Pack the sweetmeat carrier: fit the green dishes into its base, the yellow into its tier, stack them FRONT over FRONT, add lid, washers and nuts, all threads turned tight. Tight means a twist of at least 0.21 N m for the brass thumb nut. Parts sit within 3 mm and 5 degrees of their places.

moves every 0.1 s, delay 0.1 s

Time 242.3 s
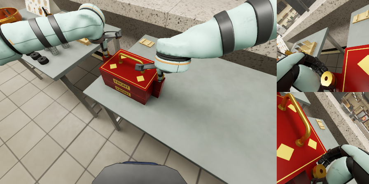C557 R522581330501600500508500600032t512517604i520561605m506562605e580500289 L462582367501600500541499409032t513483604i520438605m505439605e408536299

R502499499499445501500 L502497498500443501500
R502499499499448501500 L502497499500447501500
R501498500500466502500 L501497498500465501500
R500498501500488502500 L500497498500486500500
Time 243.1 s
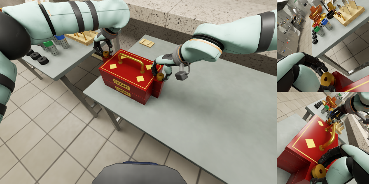C557 R523581330501600500430501572032t513517604i520561605m506562605e599506283 L462581367500600500596500472032t513483604i520438605m505438605e433527306

R500498499500507501500m500495500 L500498498500506501500
R499498498499524500500t500504500i500495500m500495500 L499498498499524500500t500496500i500506500m500504500
R498498498499544500500t500501500i500499500m500499500 L498499498499544499500t500496500i500501499m500499500
R498498499500554499500t501505499i499497499m500497499 L497499498500554499500t500499500i500502499m500501500
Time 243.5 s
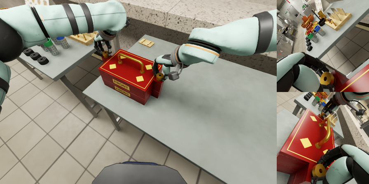C557 R522581329500600498461501592025t512520605i520557606m506559606e594504284 L461581366500600499580499440024t513479604i520443606m505442605e422529304

R498498500501557499500t502511498i499495499m499494498 L497498498501557500500t500494499i499504499m500502499
R499498500501558499500t501513496i499494498m499493497 L498498499501557500500t499489497i499507498m500505498
R500498500501558499500t501511497 L499499500500557499500t499487496i499508498m500505498
R500498500500558499500t501513496i499494498m500492497 L499499500500557499500t499487497i499509498m500505499
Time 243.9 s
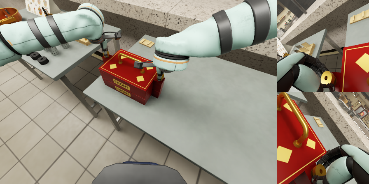C557 R522581330499600499535501594022t513523604i520556605m505558605e580501289 L462581366499600499516499401022t514478604i520443605m505444604e407536299

R501498499500558499500i499494499 L499498500500557499500
R501498499500557499500 L500498500500557499500
R501498499500557499500t501512497 L500498500500557499500
R501498498500557499500 L500498500500557499500
